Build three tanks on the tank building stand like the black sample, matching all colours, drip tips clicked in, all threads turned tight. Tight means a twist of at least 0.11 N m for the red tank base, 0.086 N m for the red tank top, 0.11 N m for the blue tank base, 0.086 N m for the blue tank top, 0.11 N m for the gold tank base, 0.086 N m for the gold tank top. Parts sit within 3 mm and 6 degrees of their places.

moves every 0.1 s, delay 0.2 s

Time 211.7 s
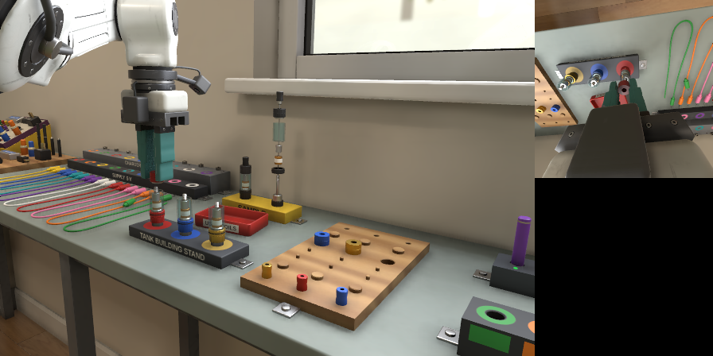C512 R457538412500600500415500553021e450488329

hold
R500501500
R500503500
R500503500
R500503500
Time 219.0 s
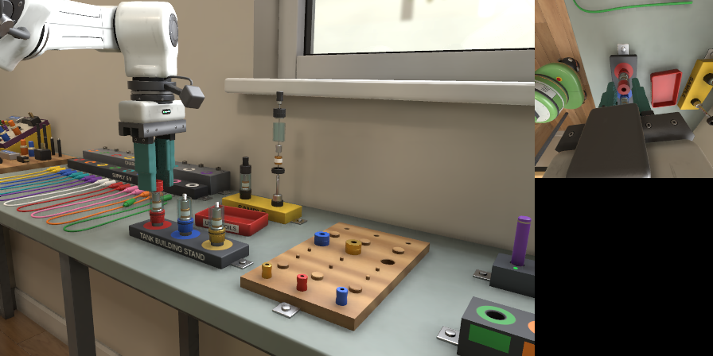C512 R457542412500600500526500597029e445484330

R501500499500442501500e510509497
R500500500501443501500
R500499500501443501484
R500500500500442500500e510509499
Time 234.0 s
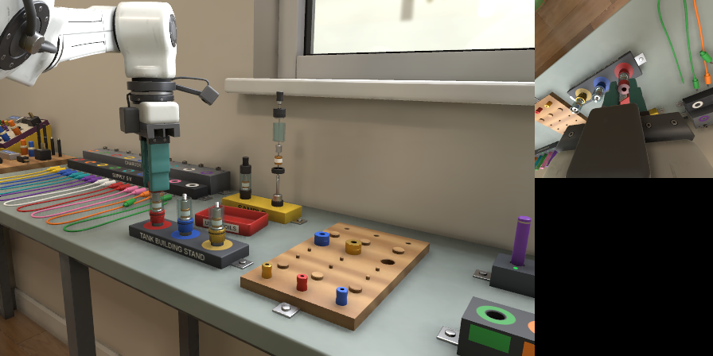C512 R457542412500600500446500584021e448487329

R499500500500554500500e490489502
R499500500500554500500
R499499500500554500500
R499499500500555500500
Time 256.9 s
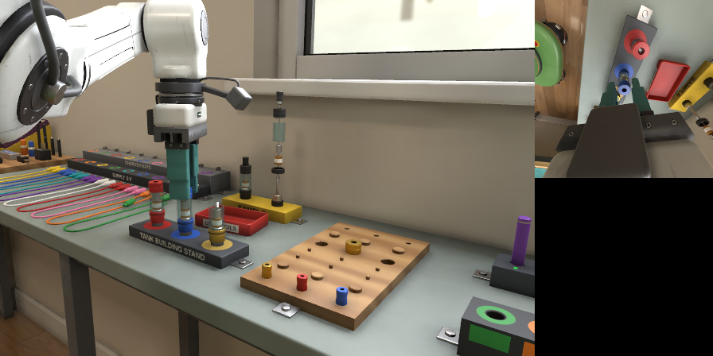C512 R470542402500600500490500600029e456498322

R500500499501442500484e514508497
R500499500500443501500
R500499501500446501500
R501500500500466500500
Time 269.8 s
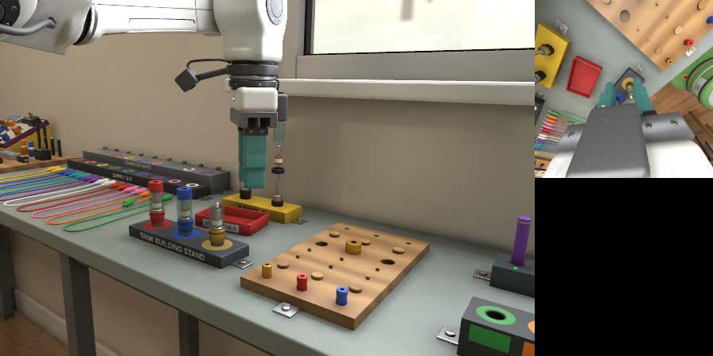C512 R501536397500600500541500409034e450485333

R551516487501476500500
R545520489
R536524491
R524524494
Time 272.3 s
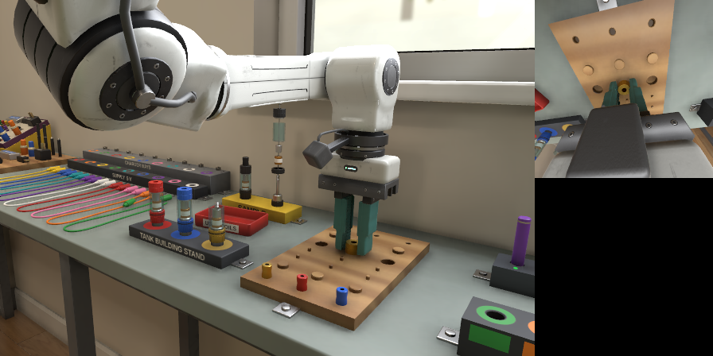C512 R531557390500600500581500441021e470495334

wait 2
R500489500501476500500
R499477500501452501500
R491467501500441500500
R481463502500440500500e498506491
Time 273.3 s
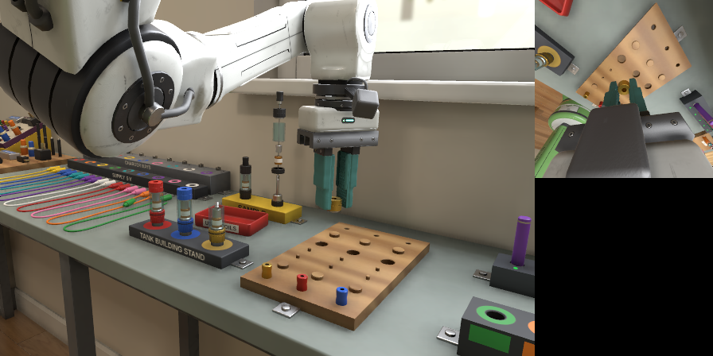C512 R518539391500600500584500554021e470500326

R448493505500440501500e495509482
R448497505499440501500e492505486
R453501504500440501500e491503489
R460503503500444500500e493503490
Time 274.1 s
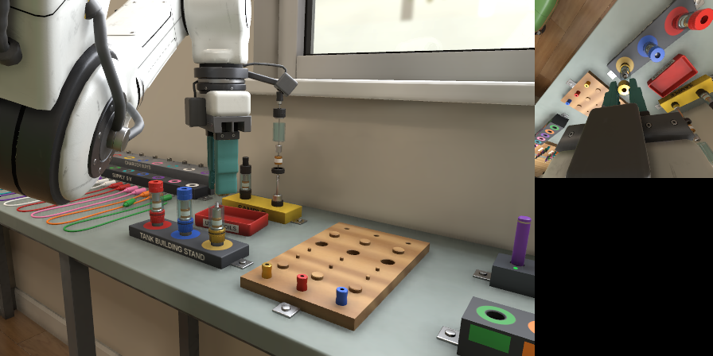C512 R484538393500600500459500591021e465505316

R500500500
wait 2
R500501500
R500503500
R500503500
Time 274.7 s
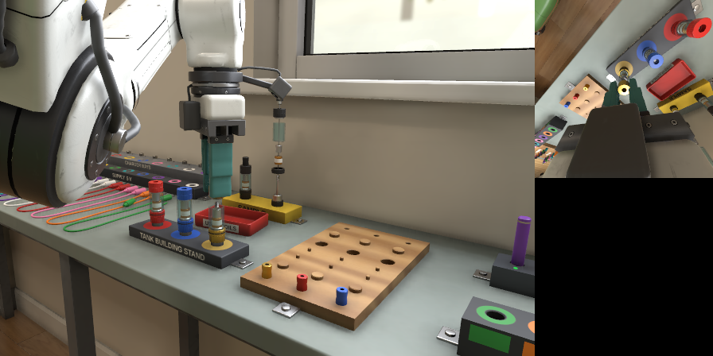C512 R483538393500600500460500592021e465505315

R500503500
R500502500
R500502500
R500501500
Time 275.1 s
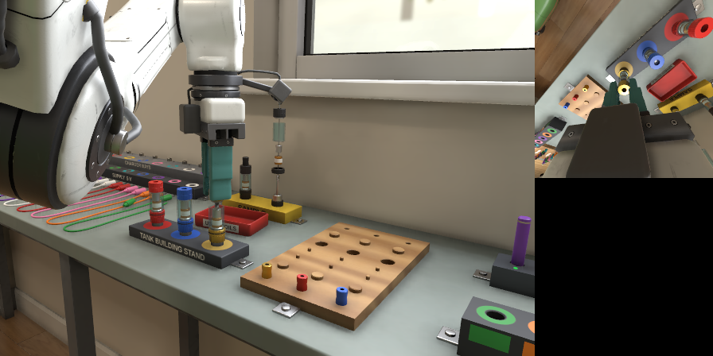C512 R483540393500600500460500592021e465505315

hold
hold
R500502500
R500504500
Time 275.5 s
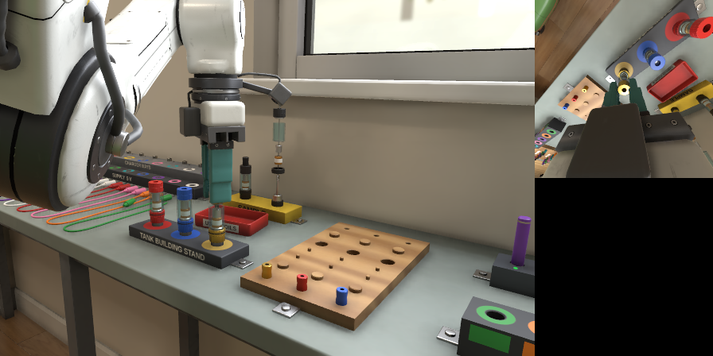C512 R483540393500600500460500592021e465505315

R500504500
R500502500500503500500
R500501500500523500500
R500501500500544500500e487494502
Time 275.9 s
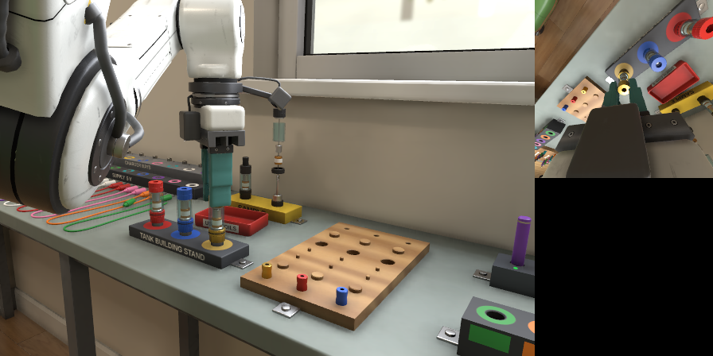C512 R483541393500600500461500592021e466506314

R500501500500555500500
R500501500500557500500e481490504
R500501500500558500500
R500501500500558500500
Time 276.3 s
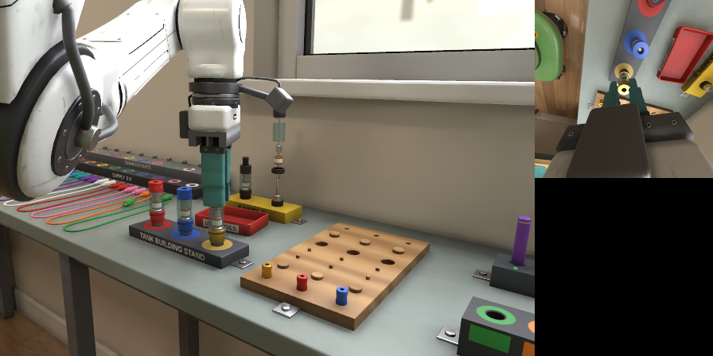C512 R483541393500600500531500595021e459503315

R500501500500557500500e481487506
R500501500500557500500
R500501500500557500500
R500501500499557500500e481484508
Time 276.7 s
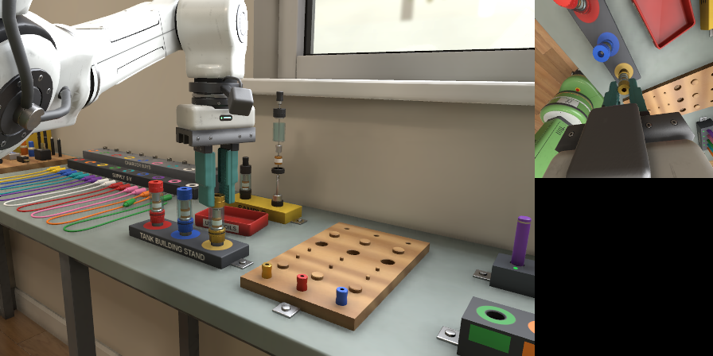C512 R483541393500600500591500541021e451497317

R500501500499558500500
R500501500500558500500
R500501500500557500500
R500501500500557500500e484480510
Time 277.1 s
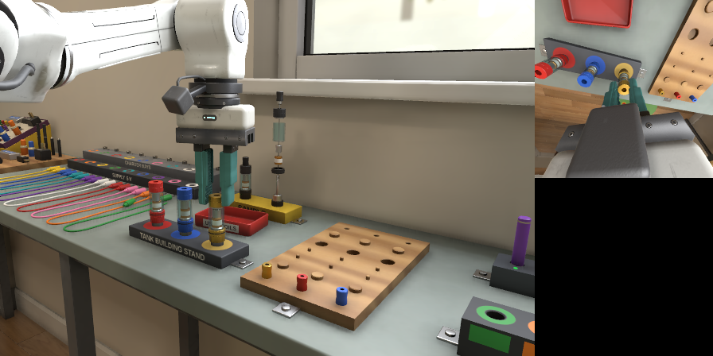C512 R483542393500600500592500460021e444491320

R500501500500557500500
R500501500500557500500
R500501500500557500500
R500501500500558500500
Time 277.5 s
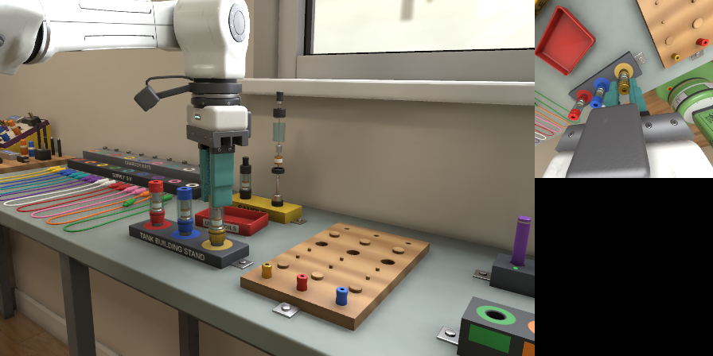C512 R483542393500600500533500406021e438483323

R500501500500558501500
R500501500500557501500e492479511
R500501500500557500500
R500501500499558500510
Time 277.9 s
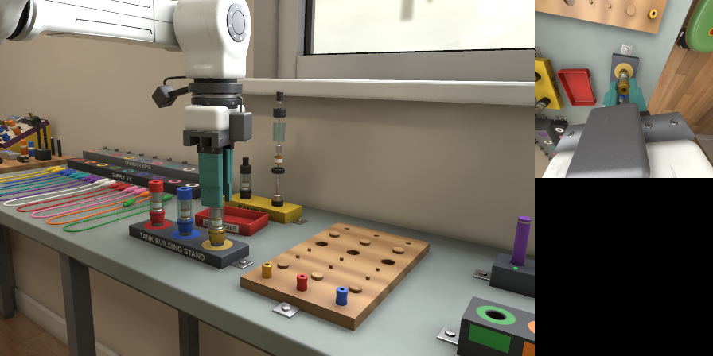C512 R483542393500600500453500412021e434475327

R500501500500558500508
R500501500500553500500
R500500500500534500500
hold
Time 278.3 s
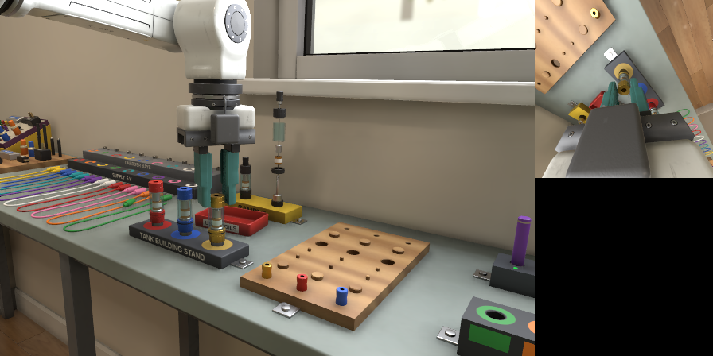C512 R483542393500600500403500474031e431468330

R500499500500502500500
hold
hold
R500499500500500500500
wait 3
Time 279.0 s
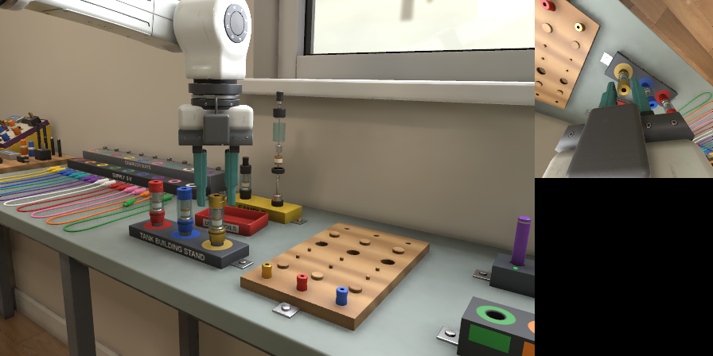C512 R483542393500600500401500486029e431467331

R500500500500477500500
R500500500500454500500
R501500500500443500500e504515493
R500500499500442501500
R500500499500442501500
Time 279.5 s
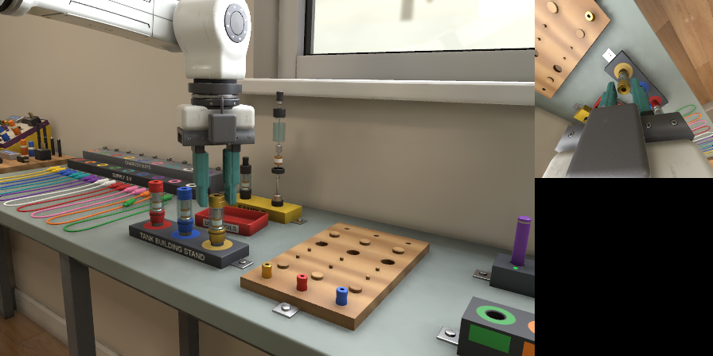C512 R483542393500600500416500446029e432472329

R500500500501442501500
R500500500501442500500
R500500500500442500500
R500500500500443500500e510516493
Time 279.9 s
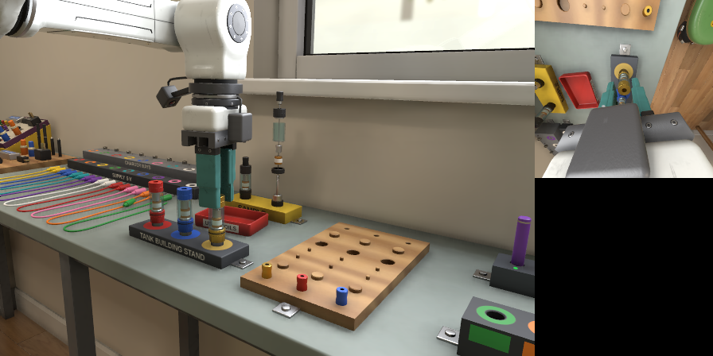C512 R483542393500600500484500401029e436480325

R500500500500443501500
R500499500500442501500
R501500500500442500500
R501500500500442500500
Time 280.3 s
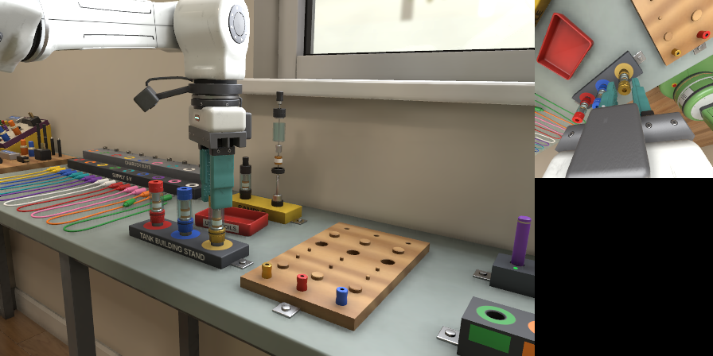C512 R483542393500600500562500422029e441487322

R500500500500443501500e515516492
R500500500500443501500
R500500500500442501500
R501500499501442500500e518515492
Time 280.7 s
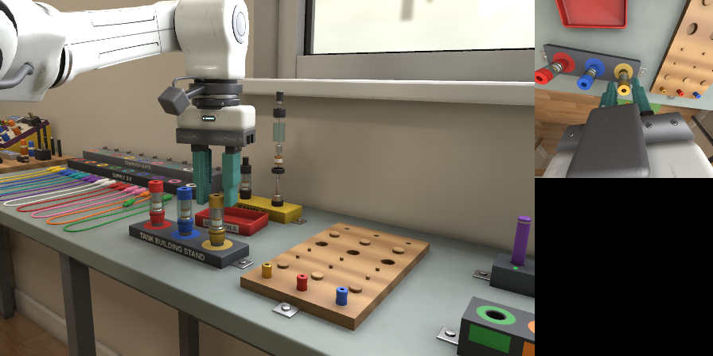C512 R483542393500600500600500494029e448494319

R500499500501442501500
R499499500500443501500
R500500500500443500500e518512495
R500500500501442500500
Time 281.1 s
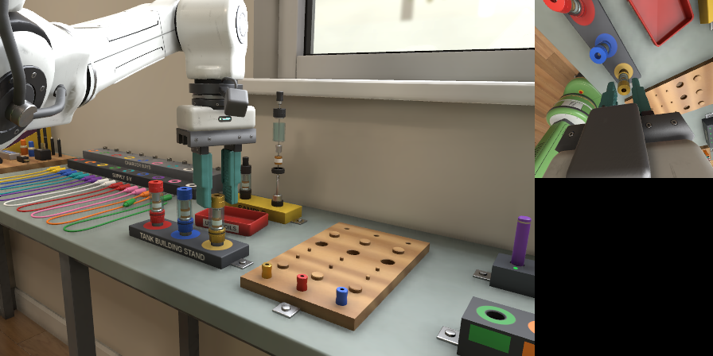C512 R483542393500600500571500570029e456500316

R500500500500442501500
R501500499500443500500e517508496
R500500500500443500500
R500499500501442501500
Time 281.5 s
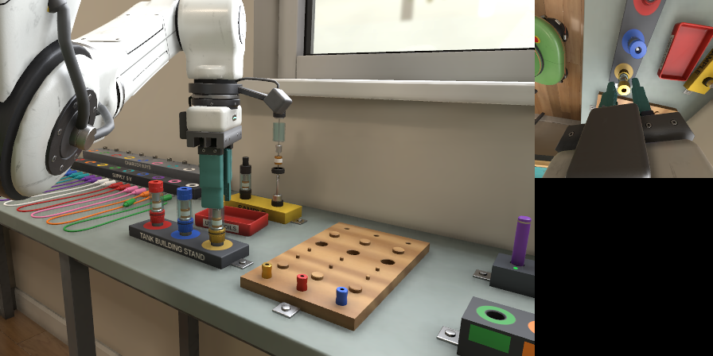C512 R483542393500600499495500600029e464505315

R501500500500442501484e515507497
R500500500500442501500
R499500500500446500500
R500500500501466500500
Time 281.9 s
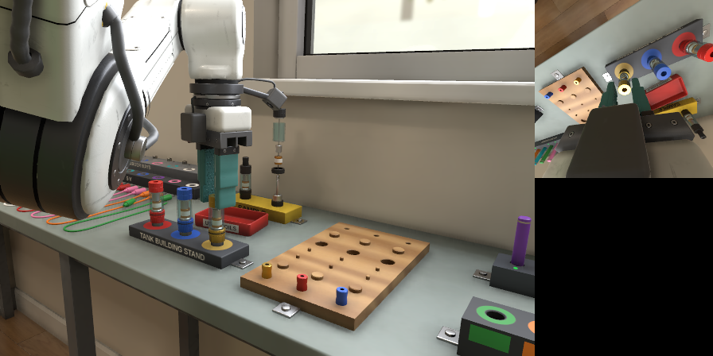C512 R483542393500600500423500563029e470507314

hold
R500499500500498501500
hold
hold
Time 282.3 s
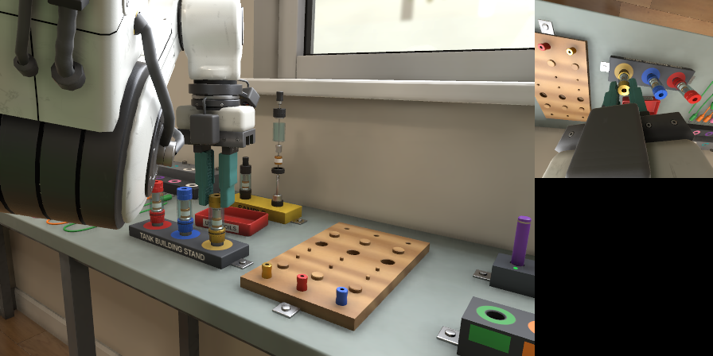C512 R483542393500600500404500527021e473508313

R500499500500500500490
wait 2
R501499500500524500500e491497501
R501499500500547500500
R500499500500557499500
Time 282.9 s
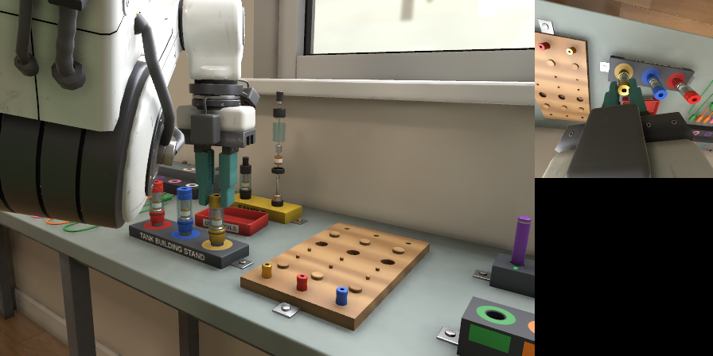C512 R483542393499600500408499538021e471508314

R500499500500558499500e485494502
R500499500500558500500
R500499500500558500500
R500499500499557500500e482491505
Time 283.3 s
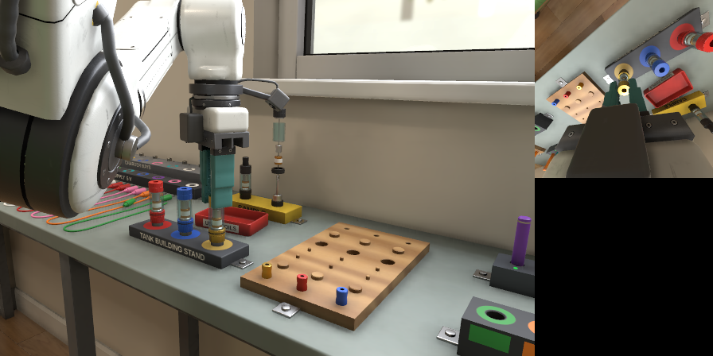C512 R483542393500600500466500594021e465505314

R500499500499557500500
R500499500499558500500e480489506
R500499500499558500500
R500499500499558500500e479486507
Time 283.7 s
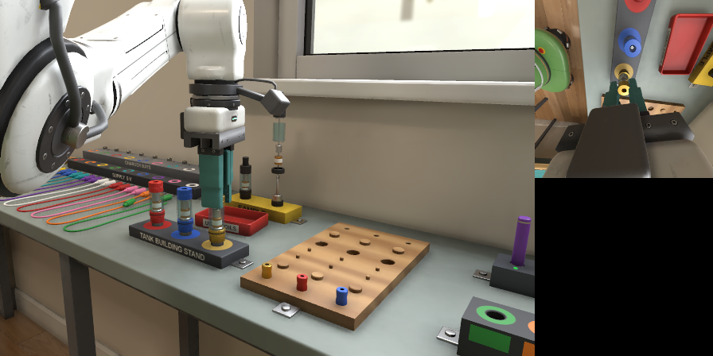C512 R483542393500600500547500588021e458502315

R500499500500558500500
R500499500500558500500
R500499500499557500500e481483509
R500499500499557500500
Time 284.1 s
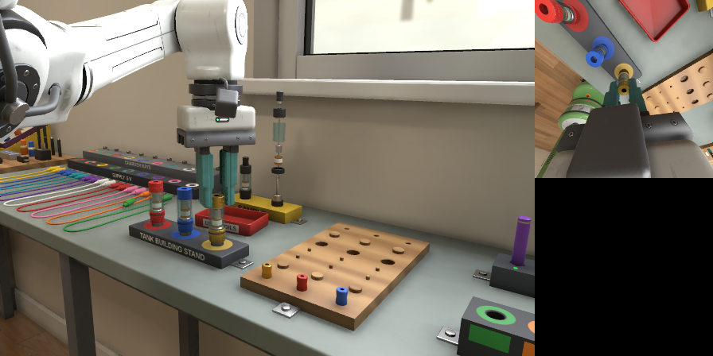C512 R483542393500600500597500524021e450496318

R500499500500558500500
R500499500500558500500e483481509
R500499500500558500500
R500499500500557500500
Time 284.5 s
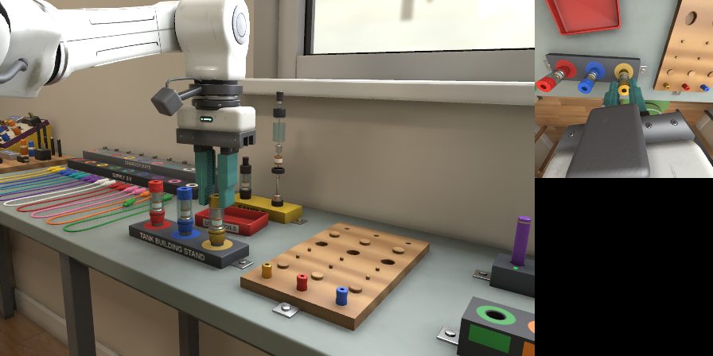C512 R483542393500600500583500444021e442489321

R500499500499557500500
R500499500499558500500
R500499500500558500500e489479510
R500499500500558500500
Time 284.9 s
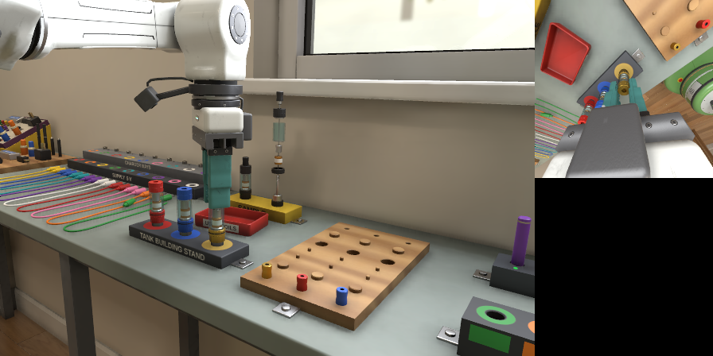C512 R483542393500600500514500401021e437481324

R500499500500558500500
R500499500500558500500
R500499500499557500510
R500499500499557500509
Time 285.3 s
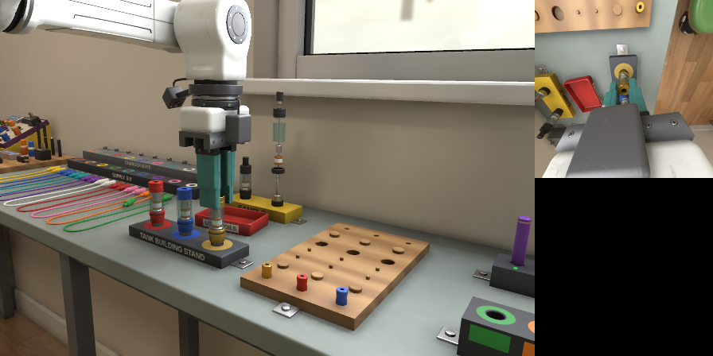C512 R483542393500600500435500424021e433473328

R500499500500554500500
R500499500500535500500
R500499500500514500500
hold
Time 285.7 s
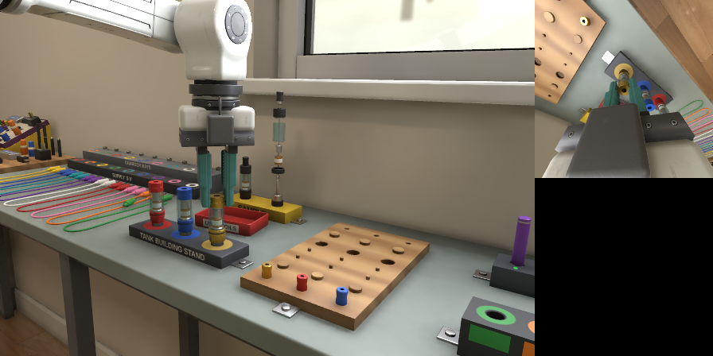C512 R483542393500600500401500484025e431468331

hold
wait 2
R500499500500476500500e501503499
R500499500500453500500
R500500500500443500500
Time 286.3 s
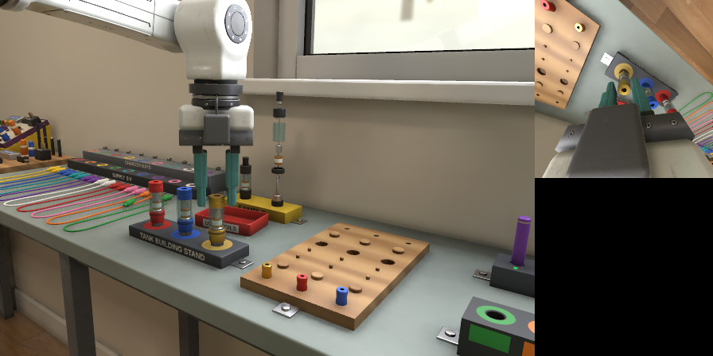C512 R483542393500600500402500483030e431468330

R500500499500443501500
R500500500500442501500
R500500500501442501500
R500500500501442501500
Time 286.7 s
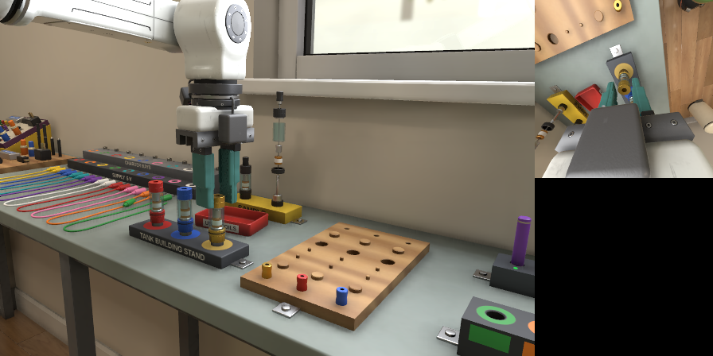C512 R483542393500600500445500417030e434475327

R500500500500442500500e508516492
R500500500500442500500
R499499500500443501500
R501499499500443501500
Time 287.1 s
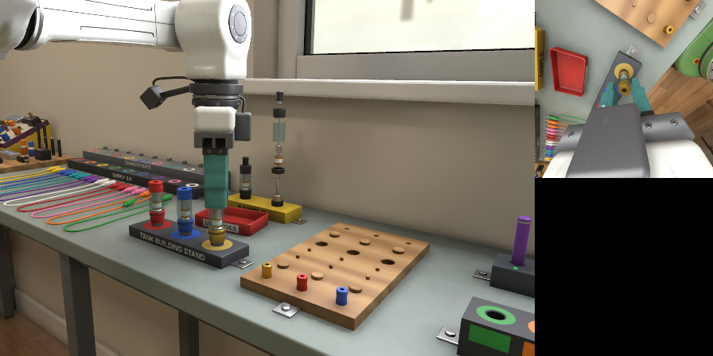C512 R483542393500600500526500403030e438483324

R501500500501442500500
R500500500501442500500
R499500500500442501500e515516493
R500500500500443501500
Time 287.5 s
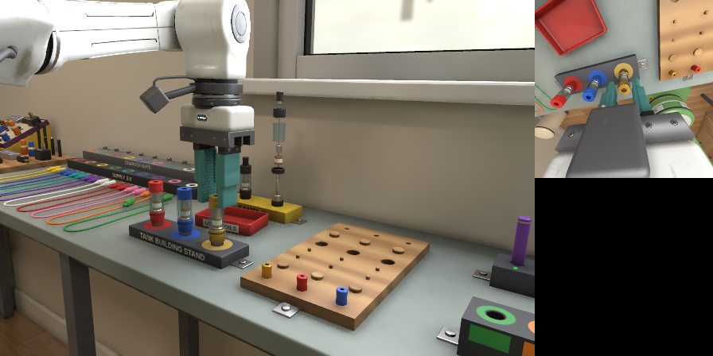C512 R483542393500600500589500454030e444491320

R501500500500443500500
R501500499500442500500e518515493
R500500500500442501500
R500499500500443501500
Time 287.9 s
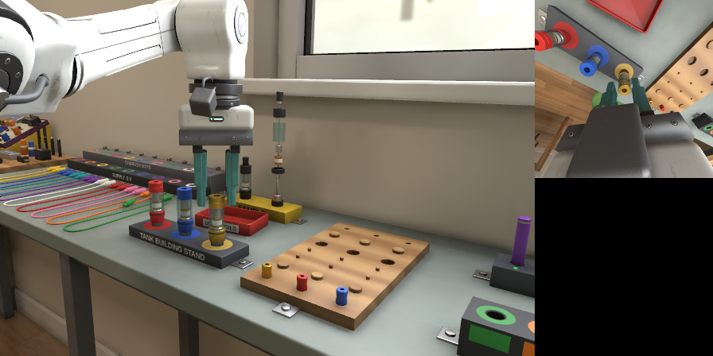C512 R483542393500600500594500535030e452498317

R501500500501443500500e518512494
R500500500501442500500
R500499500500442501500
R500500499500443501500e517508497
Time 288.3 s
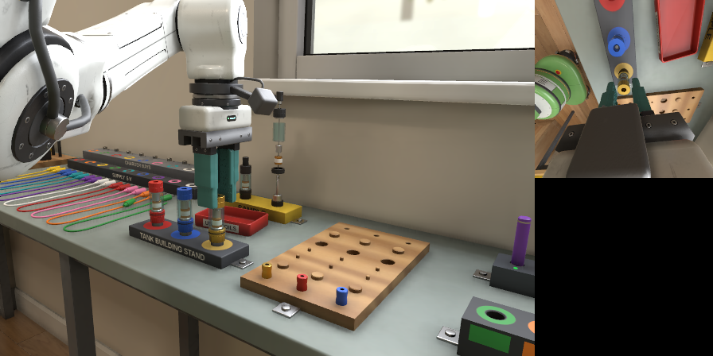C512 R483542393500600500537500593030e459503315

R500500500500443501500
R500500500501442500500
R501500500501442500483e515506497
R500499500500442501500
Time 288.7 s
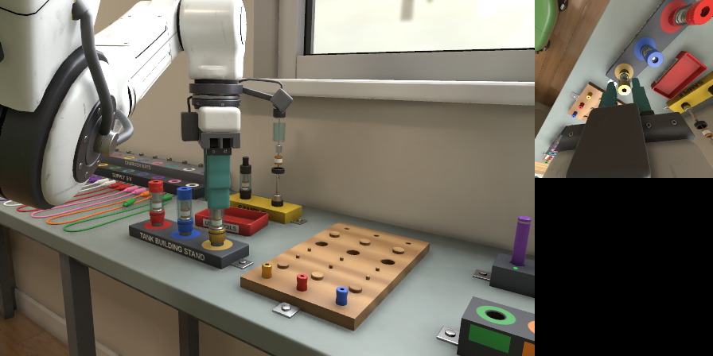C512 R483542393500600500455500590030e467506314

R499499500500446501500
R500500500500466500500
R500500499500487500500
hold
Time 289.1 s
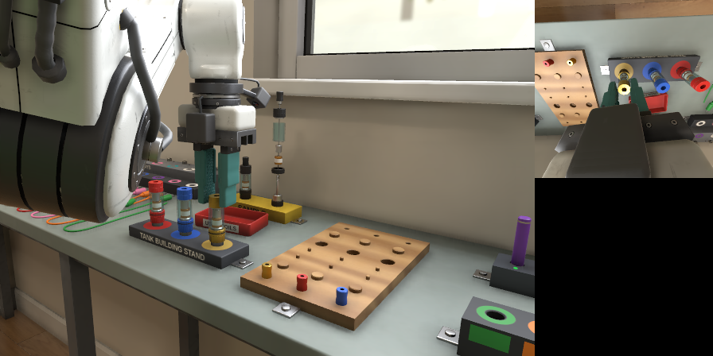C512 R483542393500600500405500532021e472508314

hold
hold
hold
R500500499500524500500e492498500
R500500499500547500500
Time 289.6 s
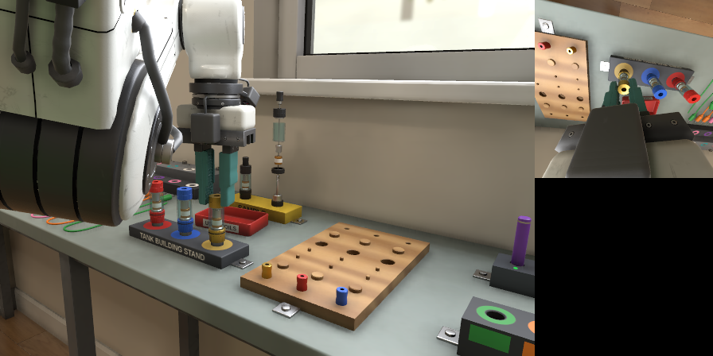C512 R483542393500600500404500527021e472508314

R500500499500558500500
R500500500500559500500e484494503
R500500500499559500500
R500500500499558500500
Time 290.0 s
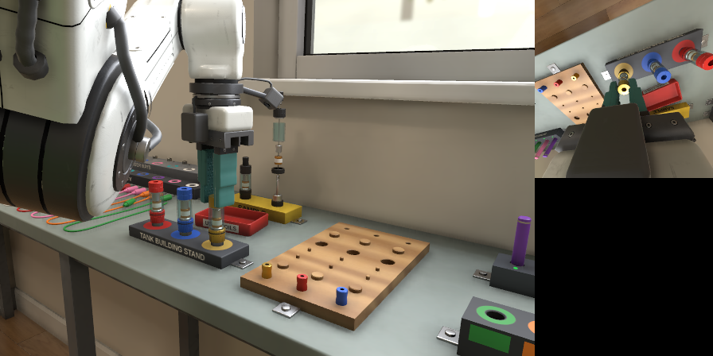C512 R483542393499600500447500585021e467506314

R500500500500558500500e482492503
R500500500500558499500
R500500500499558499500
R500500500500558500500e480487506
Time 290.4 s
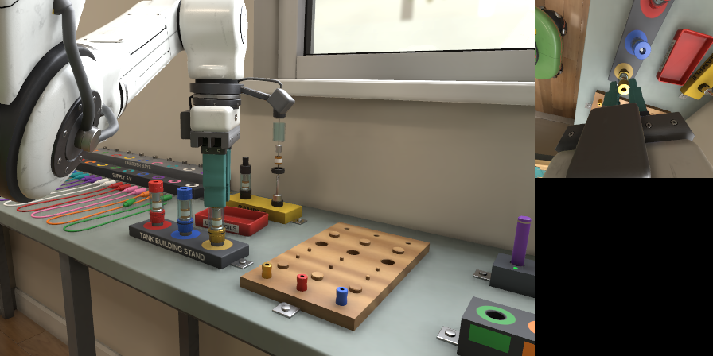C512 R483542393500600500528500596021e460503315

R500500500500558500500
R500500500500558500500
R500500500500558500500e481485508
R500500501500558500500
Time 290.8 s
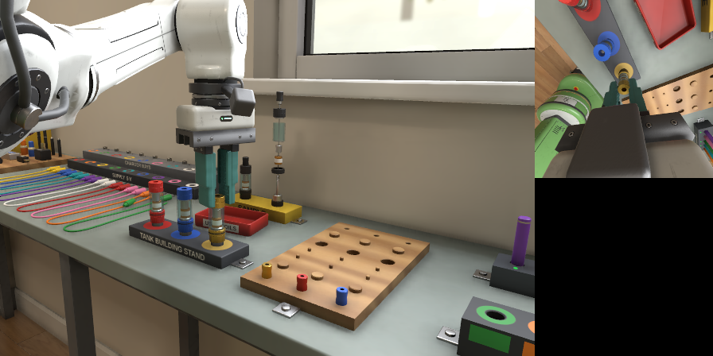C512 R483542393500600500590500544021e452498317

R500500501500557500500
R500500501500557500500e483481509
R500500501500558500500
R500500501500558500500
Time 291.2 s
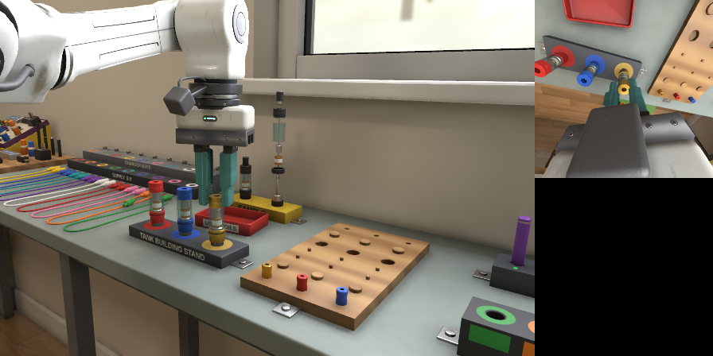C512 R483542393500600500593500463021e444490320

R500500500500558500500
R501500500500558500500
R501500500500558500500e488480510
R501500500500558500500
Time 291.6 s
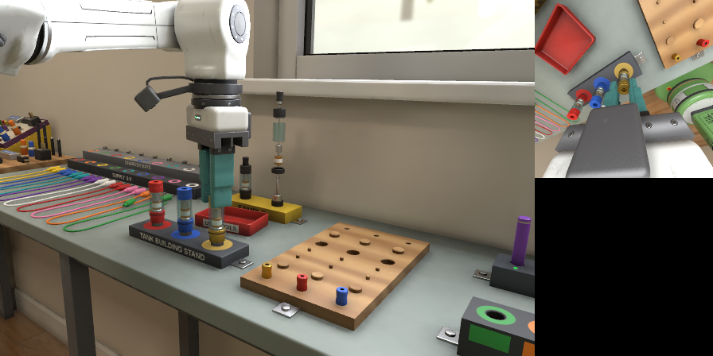C512 R483542393500600500534500406021e438483323

R500500500499558500500
R500500500499557500500
R500500500499557500500
R500500500499558500510
